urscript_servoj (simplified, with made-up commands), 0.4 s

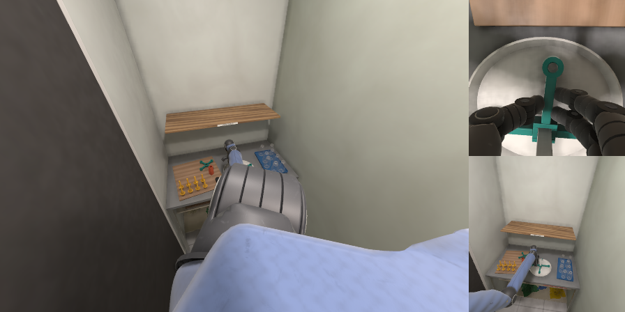R joints 6 31 68 67 -16 -95 1, 301 -1059 838, -10 -9 -99, 56 -83 2, 8, tips 0 -14 176, 15 18 177, -15 16 178. Torso joints 931. Base. Head -77 38. Camera 72 -96 1759, 18 -76 -62, -97 -23 0
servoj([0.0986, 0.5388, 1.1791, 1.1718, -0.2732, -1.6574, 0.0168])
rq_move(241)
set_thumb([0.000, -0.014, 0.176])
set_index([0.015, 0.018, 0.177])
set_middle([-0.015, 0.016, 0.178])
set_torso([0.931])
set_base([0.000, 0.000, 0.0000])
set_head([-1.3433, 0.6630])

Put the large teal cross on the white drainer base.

servoj([0.0913, 0.5264, 1.1920, 1.1920, -0.3137, -1.6498, -0.0309])
rq_move(255)
set_thumb([0.000, 0.004, 0.168])
set_index([0.015, 0.005, 0.172])
set_middle([-0.015, -0.001, 0.171])
set_base([0.000, 0.000, -0.0001])
set_head([-1.3423, 0.6627])
